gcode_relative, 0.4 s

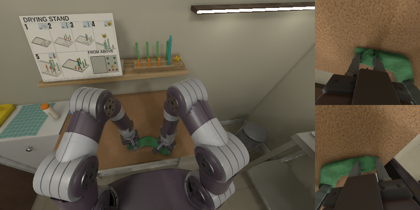R 292 -103 817, 1 1 -100, -68 -73 -1, 45. L 351 93 817, 1 -1 -100, 18 -98 1, 41. Base. Camera 19 -12 1539, 66 -10 -75, -15 -99 0

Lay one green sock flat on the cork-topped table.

T1 G91 G1 X-6.8 Y-6.7 Z38.5 A1.0 B-1.2 C0.0 S53.6
T2 G91 G1 X-2.4 Y25.0 Z38.1 A-0.2 B0.1 C0.0 S47.5
